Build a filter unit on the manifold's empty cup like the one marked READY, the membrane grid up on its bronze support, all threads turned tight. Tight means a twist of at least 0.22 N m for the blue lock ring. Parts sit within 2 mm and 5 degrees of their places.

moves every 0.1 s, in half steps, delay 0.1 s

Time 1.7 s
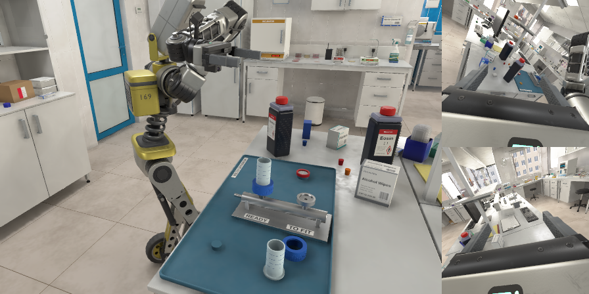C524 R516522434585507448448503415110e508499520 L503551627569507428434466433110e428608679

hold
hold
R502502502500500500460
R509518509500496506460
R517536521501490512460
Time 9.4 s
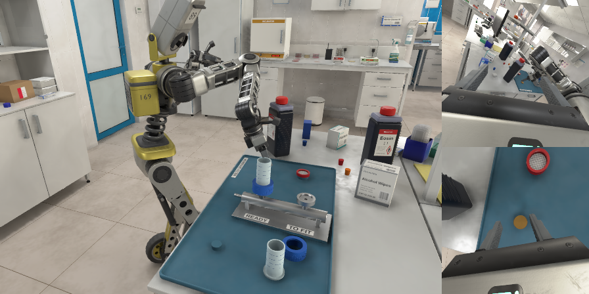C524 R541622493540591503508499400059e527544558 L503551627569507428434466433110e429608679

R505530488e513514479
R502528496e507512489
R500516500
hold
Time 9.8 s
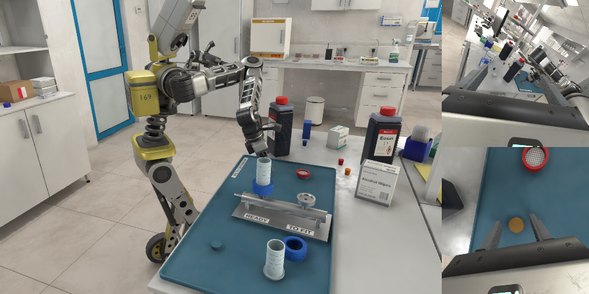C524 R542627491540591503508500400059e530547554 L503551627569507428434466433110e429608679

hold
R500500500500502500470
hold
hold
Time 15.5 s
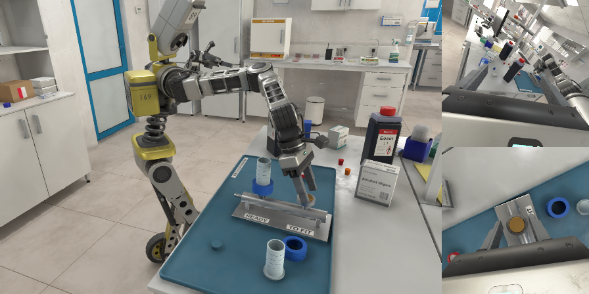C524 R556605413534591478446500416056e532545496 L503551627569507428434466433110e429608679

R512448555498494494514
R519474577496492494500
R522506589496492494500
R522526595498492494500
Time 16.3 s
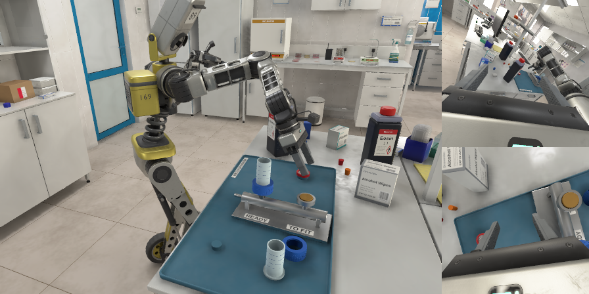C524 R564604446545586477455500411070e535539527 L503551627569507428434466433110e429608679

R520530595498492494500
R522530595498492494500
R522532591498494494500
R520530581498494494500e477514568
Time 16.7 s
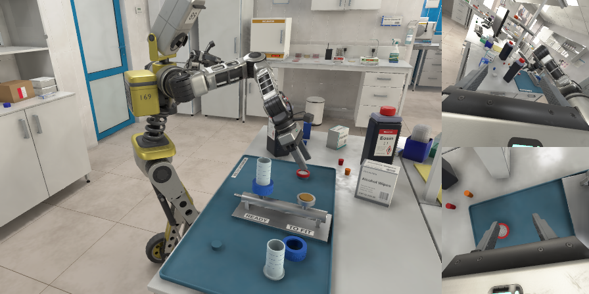C524 R569611467550584478460500408070e532542545 L503551627569507428434466433110e429608679

R515528567498494494500e478510556
R509526541e488514531
R503524516
R502514502
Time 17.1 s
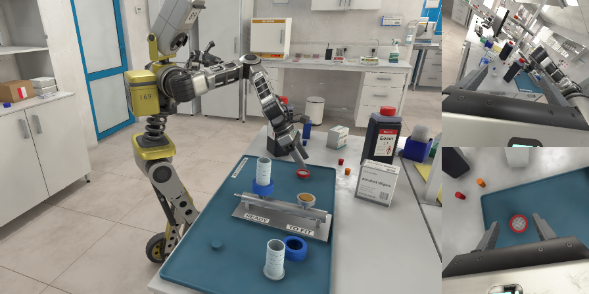C524 R572617479553582478462500407070e528545556 L503551627569507428434466433110e429608679

hold
hold
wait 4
R502516494
R503532490
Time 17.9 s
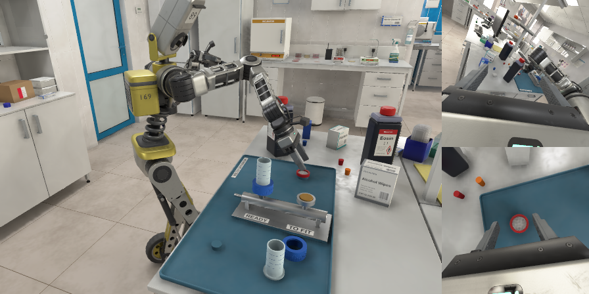C524 R572618479553582478462500407070e529546556 L503551627569507428434466433110e428608679

R501534492
R500526498
R498514500
R500506500
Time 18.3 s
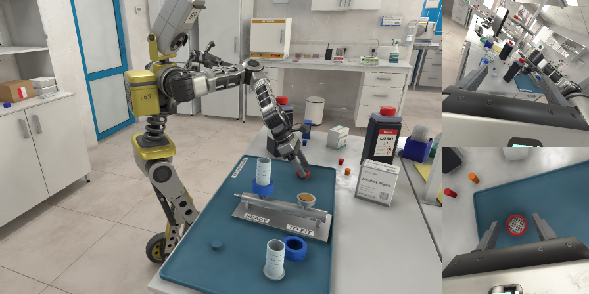C524 R572624477553582478462500407070e530551555 L503551627569507428434466433110e428608679

hold
R500500500500500500471
hold
hold
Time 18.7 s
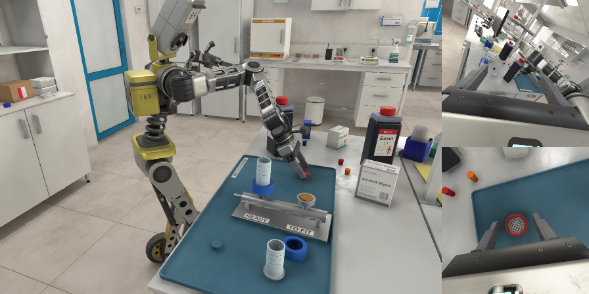C524 R572625477553582478462500407070e530552555 L503551627569507428434466433110e428608679

hold
hold
R500500500500500500494
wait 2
R500480496500502500500
R497460488500506500500e496464500
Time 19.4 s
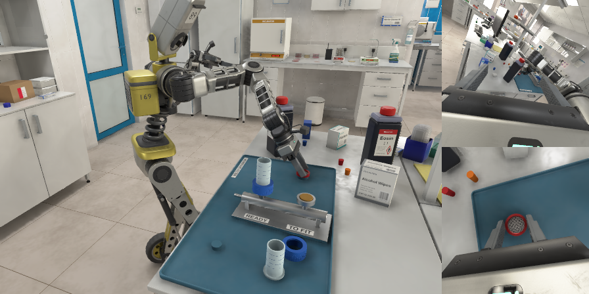C524 R572625477553582478462500407045e530552555 L503551627569507428434466433110e428608679

R492458470500518500500
R487468453500530500500
R486474443500536500500
R484476441500536500500
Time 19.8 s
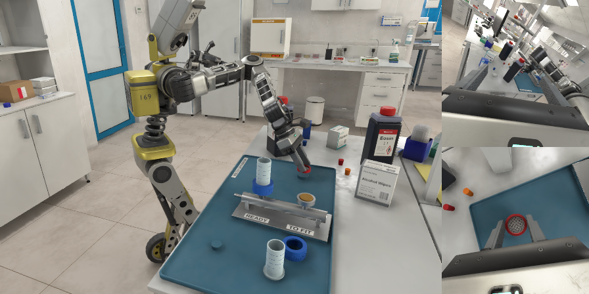C524 R570617470549582470448500414045e530546553 L503551627569507428434466433110e429608679

R484478441500536500500
R484478441498538500500
R482478441498538500500e506482472
R482478443500536500500
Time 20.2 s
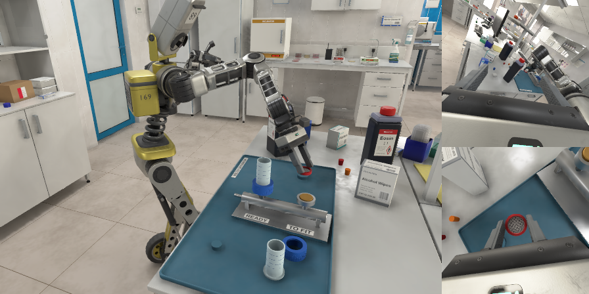C524 R566612457539582458427500432045e532543548 L503551627569507428434466433110e429608679

R482478443500538500500
R482478443500538500500
R482476443500538500500
R482478443500536500500
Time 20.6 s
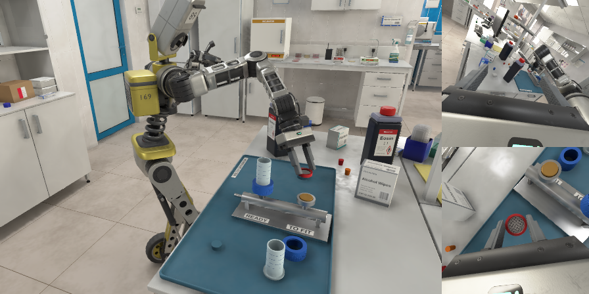C524 R562607445526582449411500454045e533540541 L503551627569507428434466433110e428608679

R482478443498536498500
R480478445498538498500
R480478445500538500500
R482478445500536500500
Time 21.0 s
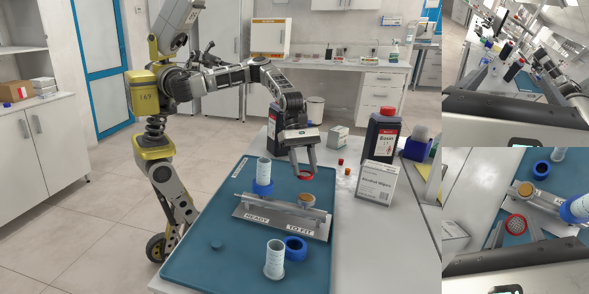C524 R558602433511582443402500480045e535545534 L503551627569507428434466433110e429608679

R482482449500534500500
R485486457500530498500
R490500473500520498500
R497514488
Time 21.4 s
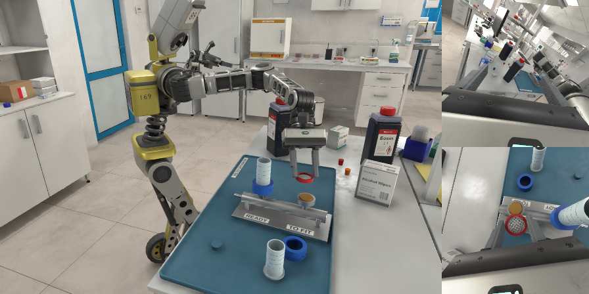C524 R555599423498582442400500504045e537549525 L503551627569507428434466433110e429608679

R500514498500502500500
hold
hold
R500500500
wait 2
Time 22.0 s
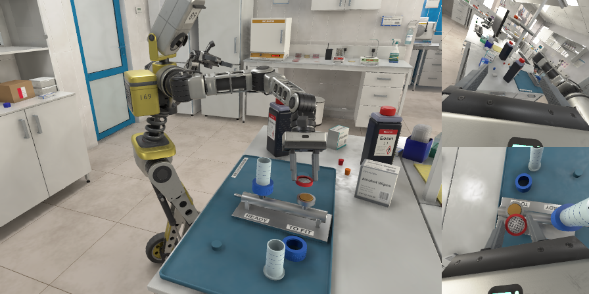C524 R554601422497582443400500506045e537551523 L503551627569507428434466433110e429608679

hold
R499504478
R499508456
R499514452
R499516462
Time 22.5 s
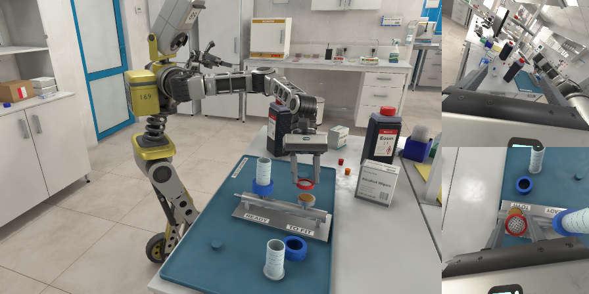C524 R554602417497582443400500506045e537552519 L503551627569507428434466433110e429608679

R499516478
R499514492
R500514500
R500512502
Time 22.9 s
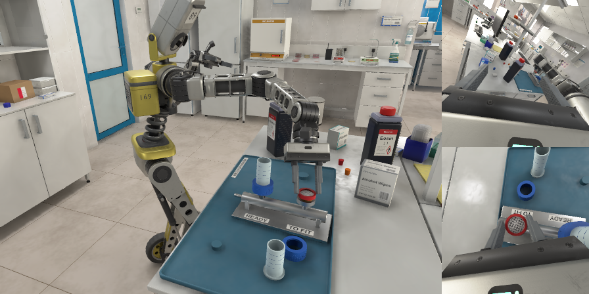C524 R554605412497582443400500506045e537554513 L503551627569507428434466433110e429608679

hold
R500502500
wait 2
R500502500500500500523
hold
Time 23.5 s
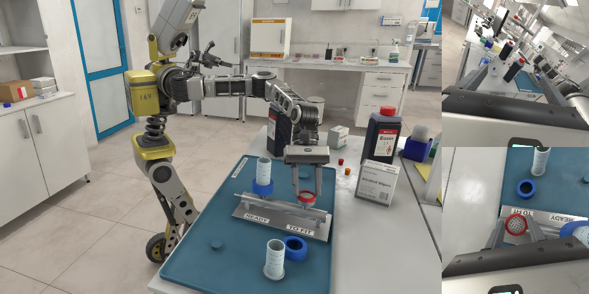C524 R554606412497582443400500506045e537555513 L503551627569507428434466433110e429608679

hold
hold
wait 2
R500480500500498500500
R498458496500496500500
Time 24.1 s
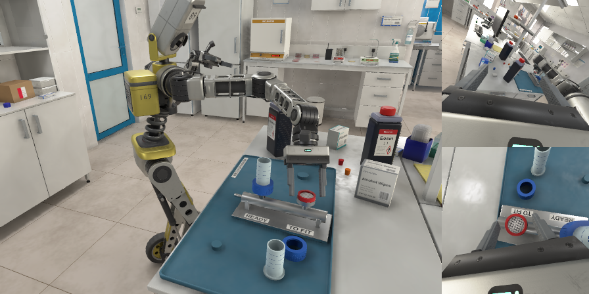C524 R554607412497582443400500506068e537555513 L503551627569507428434466433110e429608679

R487440481500490500500
R475436460500484500494
R460454437500480500500
R449480421500476500500
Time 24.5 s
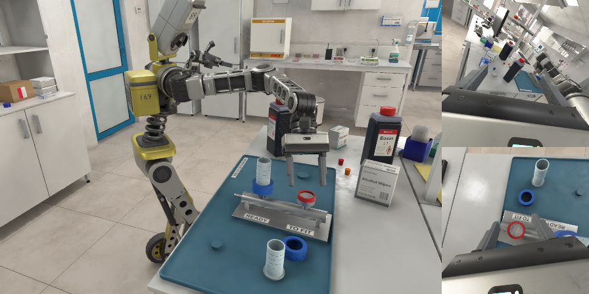C524 R551595408501582442400500498065e536547510 L503551627569507428434466433110e429608679

R444496416500476500500
R444500416500476500500
R444498416500476500500
R442500414500478500500
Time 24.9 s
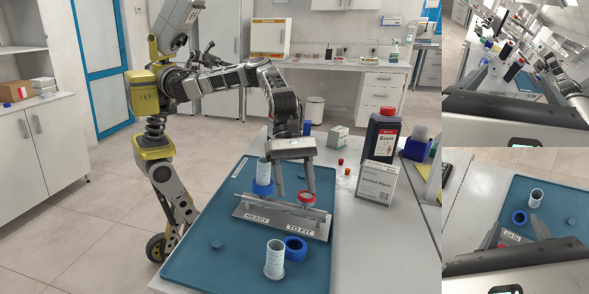C524 R540593391511582444402500481062e529540493 L503551627569507428434466433110e429608679

R442500414498478500500
R447506421498478500500
R466530448500484500500
R484550477
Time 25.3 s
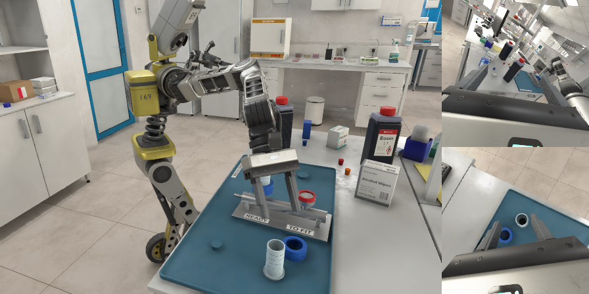C524 R528593373520582446406500465062e517540474 L503551627569507428434466433110e429608679

R498548494
R500534500498500498500
R500518500
R500506500500500500500
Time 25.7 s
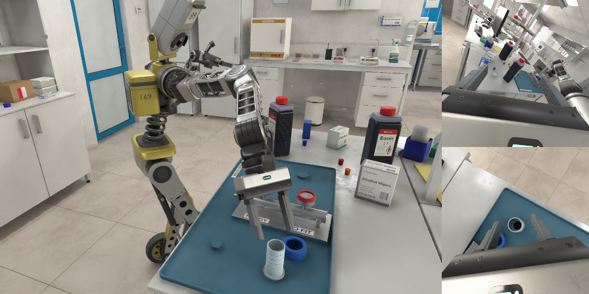C524 R526602370522582447407500462062e514543470 L503551627569507428434466433110e429608679

hold
hold
hold
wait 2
R508518499
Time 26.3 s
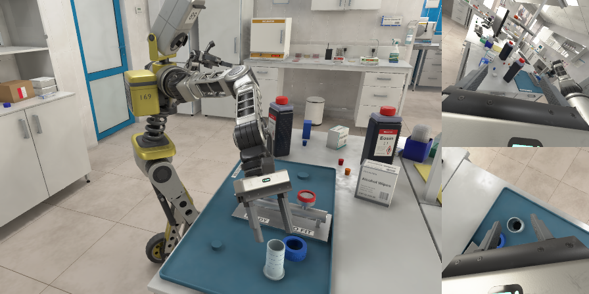C524 R526603370522582447407500462062e514543470 L503551627569507428434466433110e429608679

R514538499
R510554497
R504560500
R502550500
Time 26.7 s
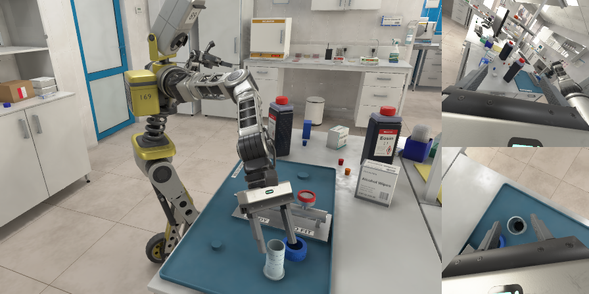C524 R527612369522582447407500462062e513546468 L503551627569507428434466433110e429608679

R500532500
R500516502
hold
hold
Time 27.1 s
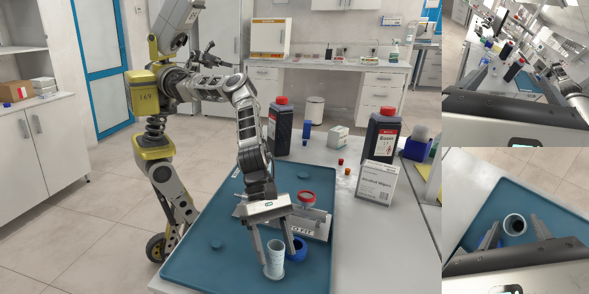C524 R528618370522582447407500462062e512549467 L503551627569507428434466433110e429608679

R500500500500500500471
hold
hold
hold
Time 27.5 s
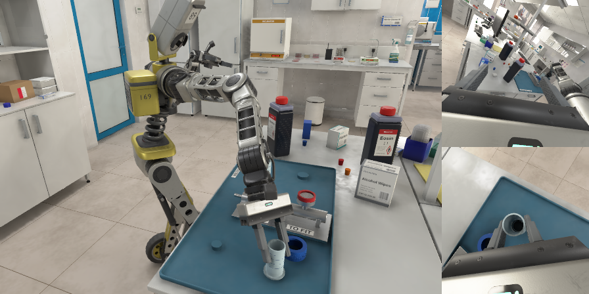C524 R528618370522582447407500462038e512549467 L503551627569507428434466433110e429608679

hold
R500500500500500500494
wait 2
R502480504
R503454510
R507426522500498500500
R510410529500496500500
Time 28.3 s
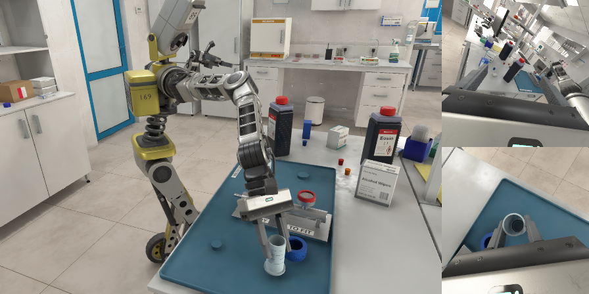C524 R528614371522582447407500462038e514547469 L503551627569507428434466433110e429608679

R517408543500492500500
R522414557500490500500
R527430572500488500500
R532446586500486502500
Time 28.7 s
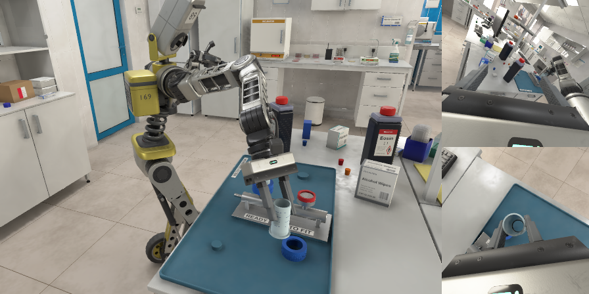C524 R531595380525582448410500457038e519535479 L503551627569507428434466433110e429608679

R535468596500484502500
R537484602500484500500
R539496604502482500500
R539500604502482502500
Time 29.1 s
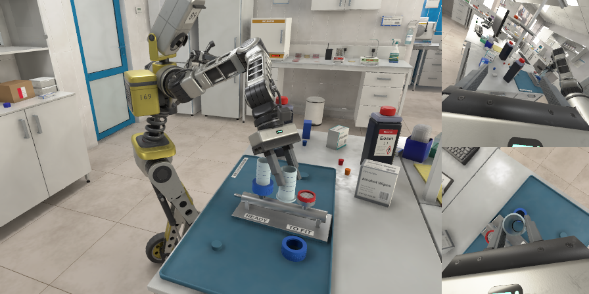C524 R539586399530581450415500448038e525525497 L503551627569507428434466433110e429608679

R537504596502482502500
R530506582500484500500
R519514549
R507520520
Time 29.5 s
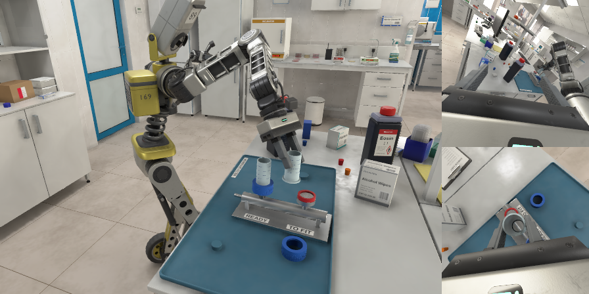C524 R546587420536582455422500437038e527520513 L503551627569507428434466433110e429608679

R502516504
hold
hold
hold
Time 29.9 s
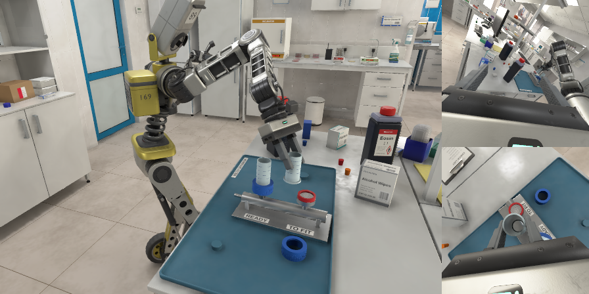C524 R547590422537582455423500436038e527521515 L503551627569507428434466433110e429608679

hold
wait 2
R518504477
R535508456
R539514451
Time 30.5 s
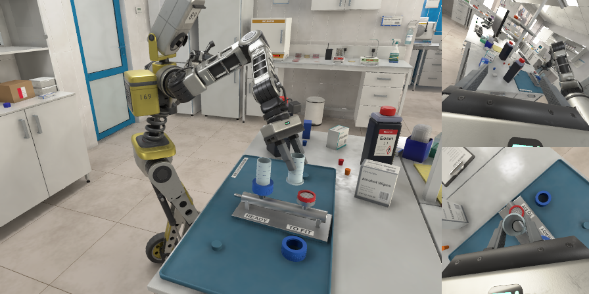C524 R550590419537582455423500437038e527522513 L503551627569507428434466433110e429608679

R531516462
R517514479500498500500
R506514494
R500514500
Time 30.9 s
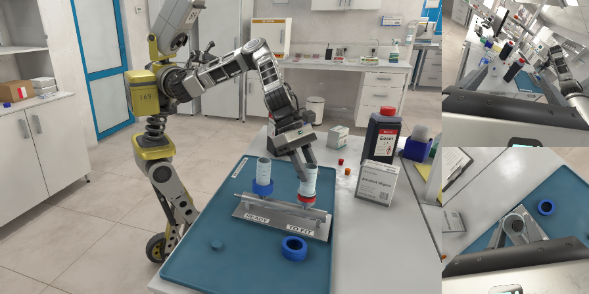C524 R555593412537582456423500436038e529527506 L503551627569507428434466433110e429608679

R500512500
hold
R500502500
hold
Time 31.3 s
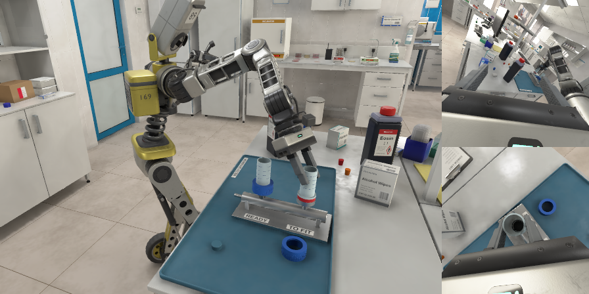C524 R555595412537582456423500436038e529528505 L503551627569507428434466433110e429608679

hold
R500502500500500500523
hold
hold
hold
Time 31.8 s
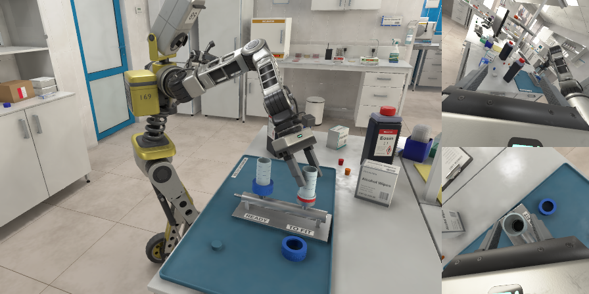C524 R555595412537582456423500436061e529528505 L503551627569507428434466433110e429608679

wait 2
R500478500
R498452498
R493426490500498500500
R488418477500492500522
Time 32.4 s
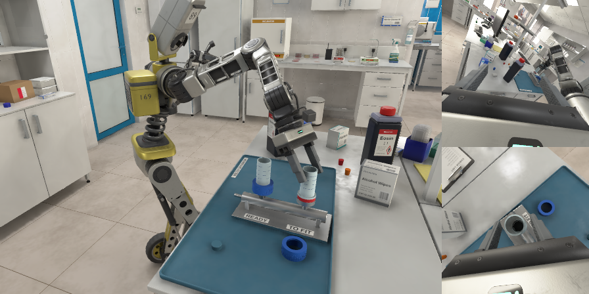C524 R555591412537582456423500436061e528526506 L503551627569507428434466433110e429608679

R472444448500484500500
R456480419500476500500
R450510407500472500500
R454528413500472500500
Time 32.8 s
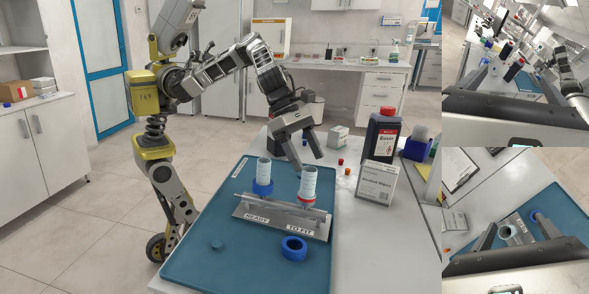C524 R549579402541582460431500428083e522522495 L503551627569507428434466433110e429608679

R466558436500480500500
R479588461500488498500
R491604483498494498500
R498606494
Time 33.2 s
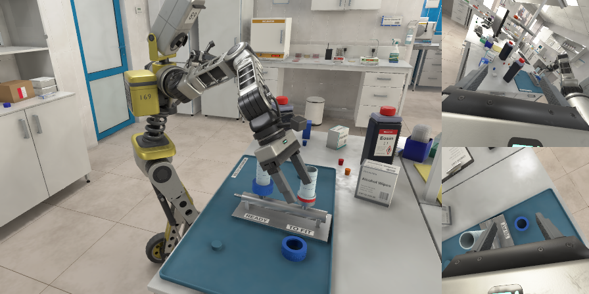C524 R542591388547582468443500418083e514529476 L503551627569507428434466433110e428608679

R500596500
R500582500
R500558500
R500538500
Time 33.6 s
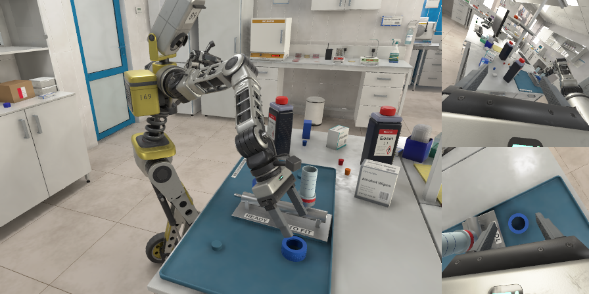C524 R541611387548582467444500417083e512537471 L503551627569507428434466433110e429608679

R500518502
hold
hold
hold
